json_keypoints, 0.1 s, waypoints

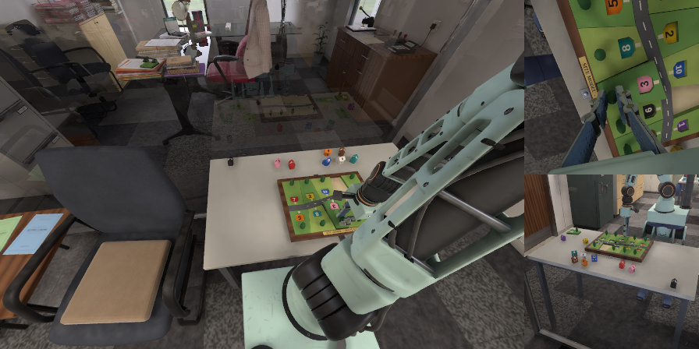R 261 -209 788, 11 1 -99, 99 1 11, 18. Base. Camera -4 126 1411, 63 -8 -77, -12 -99 0
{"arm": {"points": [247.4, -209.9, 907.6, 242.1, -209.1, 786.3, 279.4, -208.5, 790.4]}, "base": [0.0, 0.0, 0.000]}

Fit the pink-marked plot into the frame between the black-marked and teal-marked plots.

{"arm": {"points": [247.4, -210.3, 907.8, 242.9, -209.6, 787.0, 272.6, -209.2, 789.5]}, "base": [0.0, -0.3, 0.000]}
